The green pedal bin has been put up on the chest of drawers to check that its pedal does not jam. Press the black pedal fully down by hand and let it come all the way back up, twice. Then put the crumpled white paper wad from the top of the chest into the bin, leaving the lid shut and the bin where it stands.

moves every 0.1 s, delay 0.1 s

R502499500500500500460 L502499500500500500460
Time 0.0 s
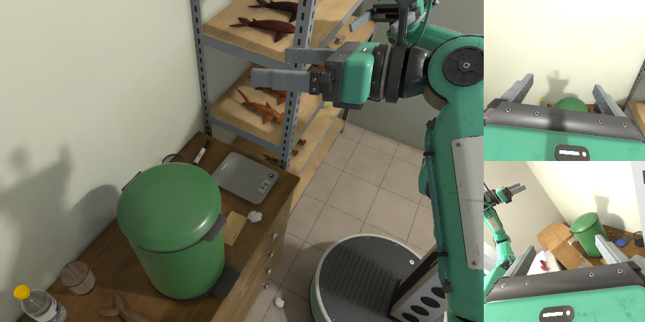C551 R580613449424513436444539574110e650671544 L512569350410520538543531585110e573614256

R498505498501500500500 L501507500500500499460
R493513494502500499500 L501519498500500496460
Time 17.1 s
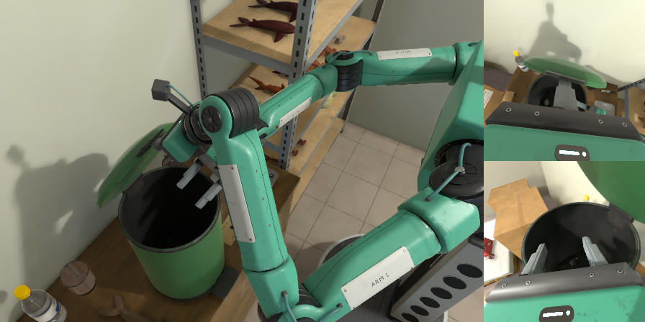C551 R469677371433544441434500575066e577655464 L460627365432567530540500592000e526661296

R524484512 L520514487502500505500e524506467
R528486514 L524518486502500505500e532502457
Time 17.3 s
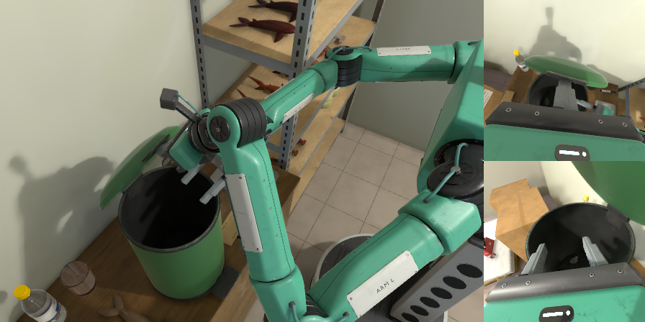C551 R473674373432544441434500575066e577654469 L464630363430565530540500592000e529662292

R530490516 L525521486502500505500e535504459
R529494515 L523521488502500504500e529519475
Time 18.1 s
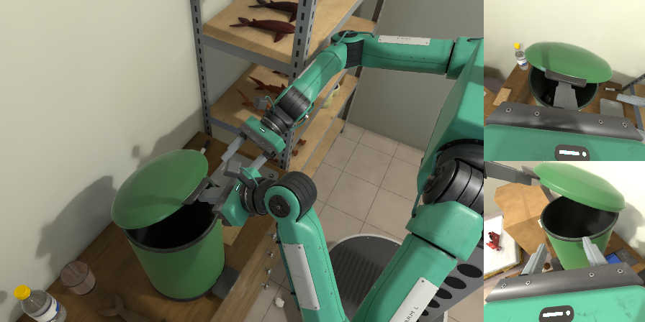C551 R498670388432544441434500575066e586657495 L481654352421550535540500591000e555693281

R522500510 L516549491502499505500e562549512
R514500507 L510547493
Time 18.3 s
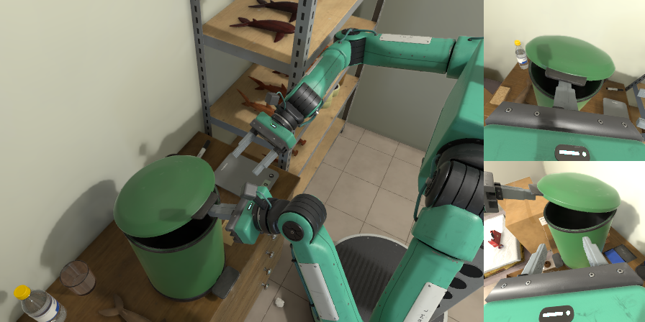C551 R504670390432544441434500575066e589658500 L486665350418545536540500592000e569707284

R507499504 L506539496
L505531498
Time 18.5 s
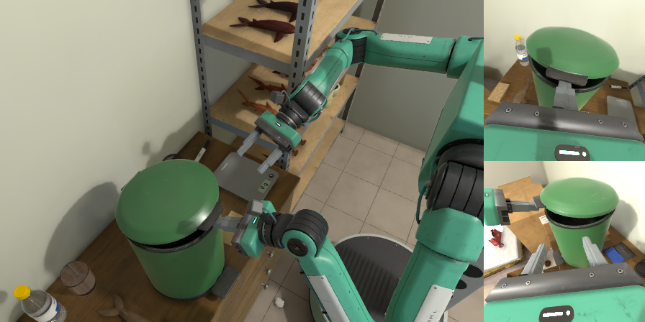C551 R506670392432544441434500575066e590659502 L487675349417544535539500592000e581715286

L503524500
L503521500
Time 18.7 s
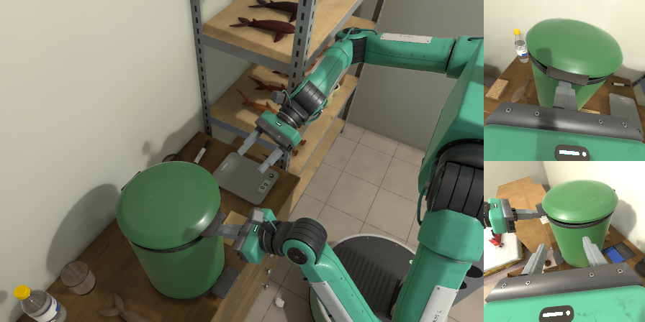C551 R506670392432544441434500575066e590659503 L488681348417544535539500592000e588718287

L505518499
L509517496
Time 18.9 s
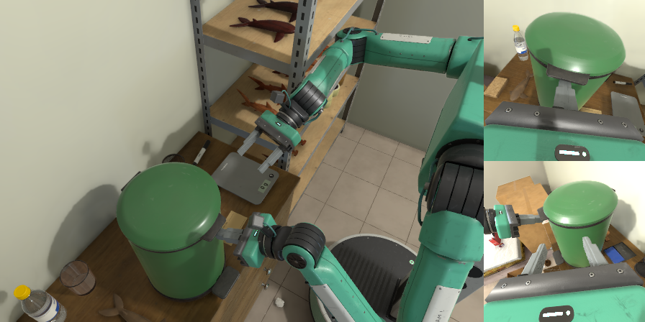C551 R506670392433544441434500575066e590659503 L488686348417544535539500592000e592720288

L518513490
L529508483501500500540
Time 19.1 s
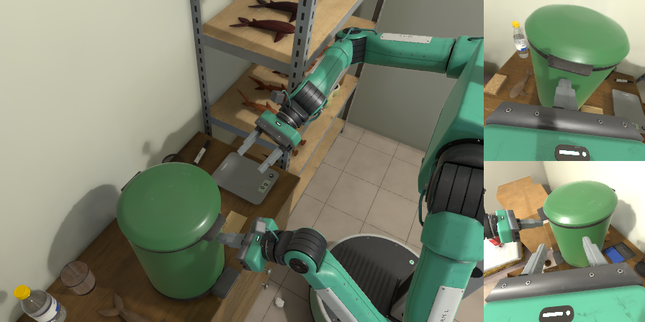C551 R506670392433544441434500575066e590659503 L490689347417544535539500592000e597721289

L534503480501500500540
L532500481500500500540
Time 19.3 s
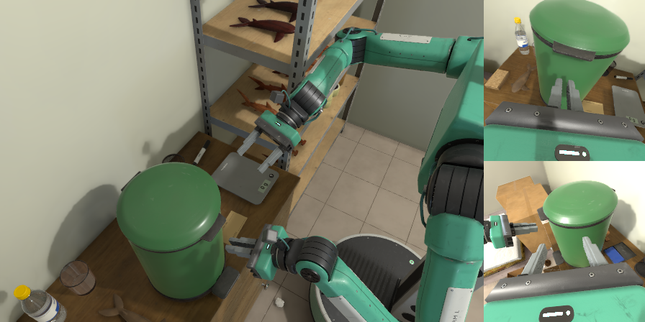C551 R506670392433544441434500575066e590659503 L497691343417544536539500592021e606721288

L525499486499500500539
L517500490
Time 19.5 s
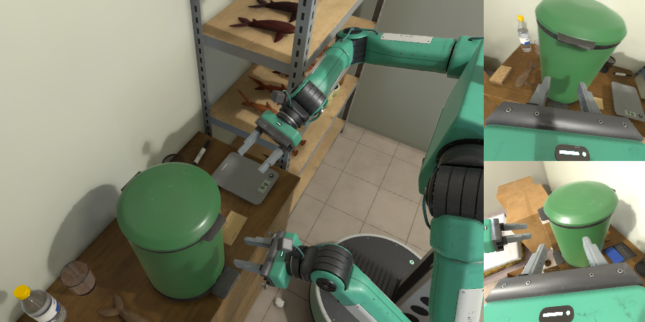C551 R507670392432544441434500575066e590659503 L503691339417544535539500592060e615720287

L509499495
hold
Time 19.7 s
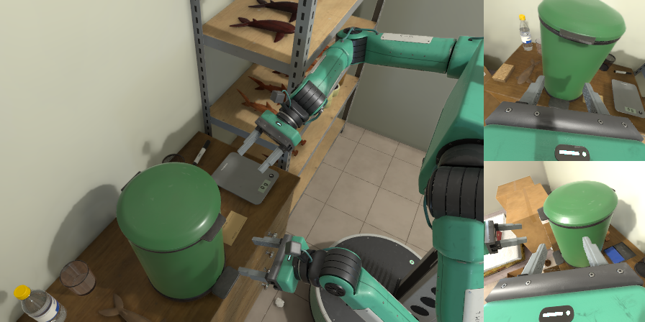C551 R506670392432544441434500575066e590659503 L506691337417544535539500592071e620719286

hold
hold
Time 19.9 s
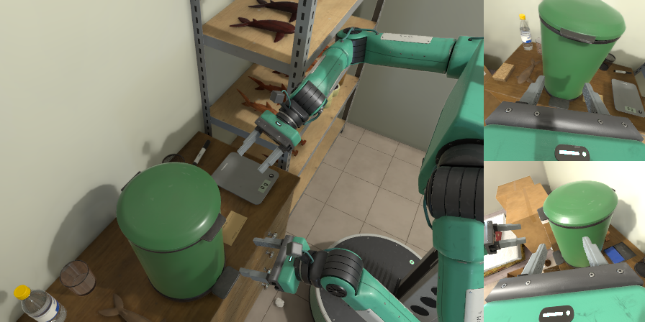C551 R506670392433544441434500575066e590659503 L506691337417544535539500592071e621719286

hold
hold
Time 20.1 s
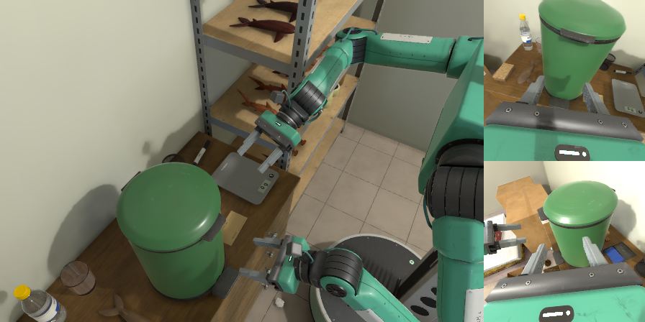C551 R506670392433544441434500575066e590659502 L506691337417544535539500592071e621719286

hold
hold
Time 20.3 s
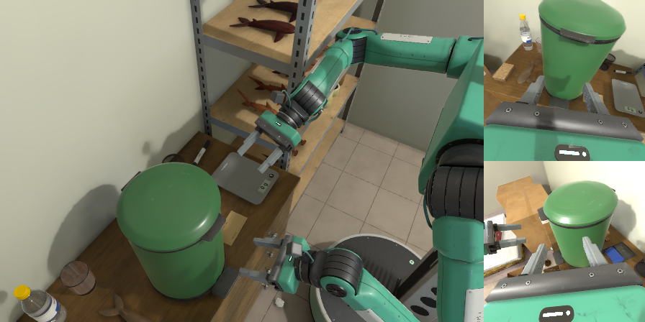C551 R506670392433544441434500575066e590659502 L506691337417544535539500592071e621719286

hold
hold
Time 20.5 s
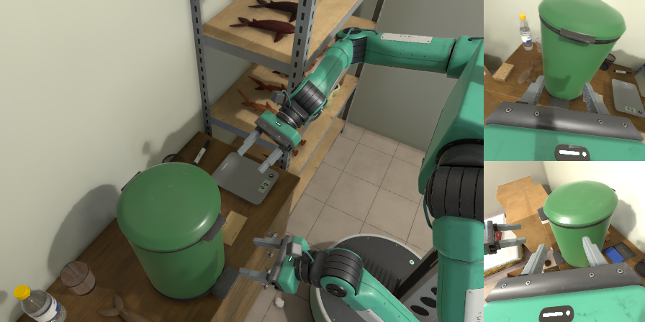C551 R506670392433544441434500575066e590659502 L506691337417544535539500592071e621719286

done
